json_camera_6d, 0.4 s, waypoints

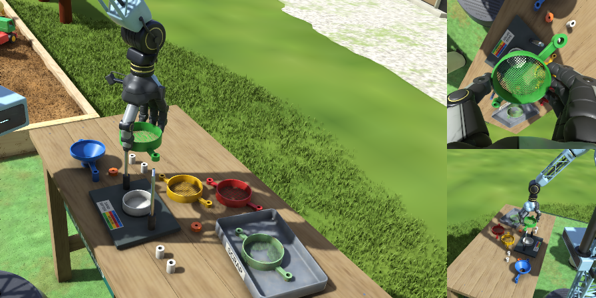R -228 -46 1236, -12 85 52, 35 -45 82, 108, tips 0 -67 176, 30 58 178, 0 64 178, -30 58 178. Base. Camera 1652, 12 -85 -52
{"arm": {"position": [-0.228, -0.046, 1.236], "rotation": [-0.929, -0.279, 0.243, 0.350, -0.451, 0.821], "gripper": 0.108, "thumb": [0.000, -0.067, 0.176], "index": [0.030, 0.058, 0.178], "middle": [0.000, 0.064, 0.178], "ring": [-0.030, 0.058, 0.178]}, "base": [0.000, 0.000, 0.000]}

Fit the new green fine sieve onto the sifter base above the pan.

{"arm": {"position": [-0.230, -0.025, 1.220], "rotation": [-0.927, -0.271, 0.257, 0.359, -0.453, 0.816], "gripper": 0.094, "thumb": [0.000, -0.045, 0.176], "index": [0.030, 0.049, 0.178], "middle": [0.000, 0.049, 0.178], "ring": [-0.030, 0.047, 0.177]}, "base": [0.000, 0.000, 0.000]}
